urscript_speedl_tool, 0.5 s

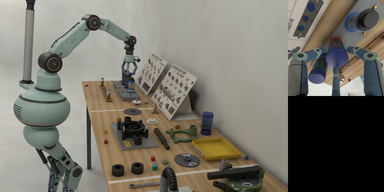R -94 488 2109, -1 100 -1, -91 -1 -41, 66, tips 0 -41 147, 35 20 146, -35 21 146. Base. Camera 641, 2 30 95, 100 -5 0

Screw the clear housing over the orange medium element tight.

speedl(in_tool([0.000, 0.000, 0.000, 0.00, 0.00, 0.19]), a=5)
rq_move(161)
set_thumb([0.000, 0.019, 0.000])
set_index([-0.005, -0.004, 0.000])
set_middle([0.015, -0.010, 0.000])
set_base([0.000, 0.000, 0.000])
